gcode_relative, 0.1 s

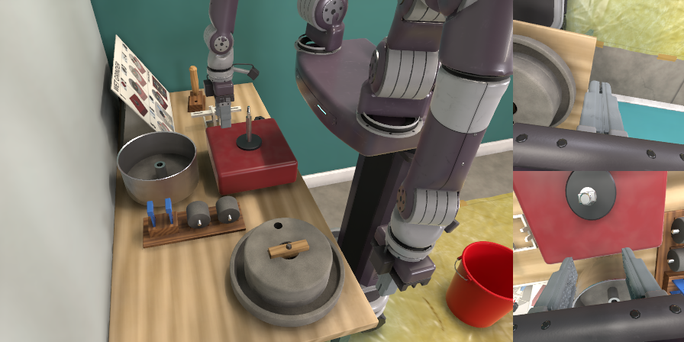R 345 -149 939, 1 2 -100, -1 100 2, 58. L 164 442 923, 0 -1 -100, 0 100 -1, 1. Base. Camera 478 709 1499, -20 -72 -66, -97 26 0

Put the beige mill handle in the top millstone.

T1 G91 G1 X2.2 Y-23.5 Z1.0
T2 G91 G1 X0.0 Y0.0 Z0.0 A0.0 B0.0 C0.0 S5.7
